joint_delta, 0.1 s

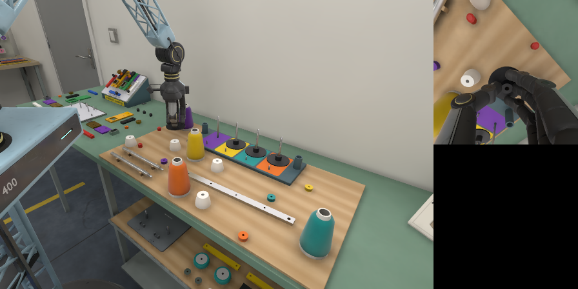R joints -67 41 -10 106 12 33 -40, 390 560 90, 0 1 -100, 1 100 1, 18, tips 0 -19 176, 30 8 177, 0 22 179, -30 7 177. Torso joints 592. Base. Camera 531 -416 526, 3 87 -49, 100 -3 2

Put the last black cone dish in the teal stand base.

R532486488470496545502485t500506498i500500500m500492498r500500500 B500500500
